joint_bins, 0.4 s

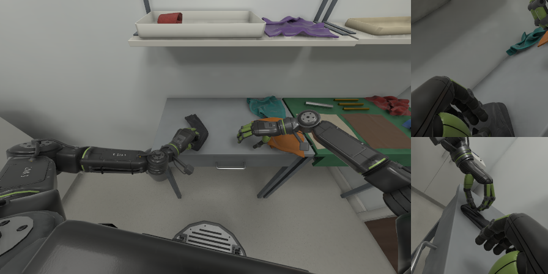R joints 61 45 -68 85 124 -59 -71, 484 -104 831, 1 37 -93, 0 93 37, 62, tips 15 8 124, 21 85 126, 4 85 125, -13 86 121, -28 88 109. L joints 58 56 -95 126 -23 -54 95, 475 130 805, 55 -18 -82, -77 26 -58, 9, tips 16 -39 121, 21 -61 124, 4 -65 124, -13 -63 121, -28 -65 109. Torso joints 337. Base. Head 10 50. Camera 98 14 1301, 63 11 -77, 17 -98 0

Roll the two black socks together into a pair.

128 128 128 128 128 128 128 164 128 128 128 128 128 128 128 128 128 128 128 128 128 128 128 121 130 129 129 114 127 133 20 127 132 131 128 126 130 128 130 129 128 132 128 128 131 128 128 128 128 128 128 128
